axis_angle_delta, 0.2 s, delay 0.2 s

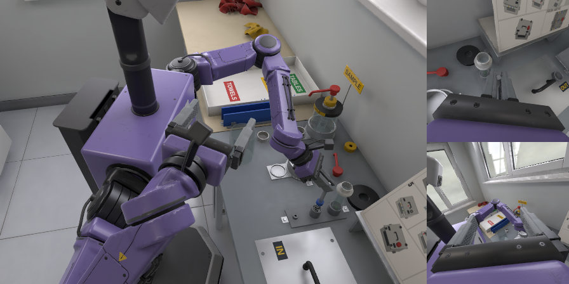R 270 -147 598, 18 98 -7, 98 -18 -7, 94. L 563 72 181, 74 -15 -66, -21 -98 0, 11. Base. Camera 346 -527 962, -15 66 -74, 97 23 0

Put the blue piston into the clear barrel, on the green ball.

right position: 0.0 0.0 0.0
left position: 0.0 0.0 2.9; rotation: -0.99 -0.06 -0.13 0.1; gripper: 0.7
base: 0.0 0.0 0.0
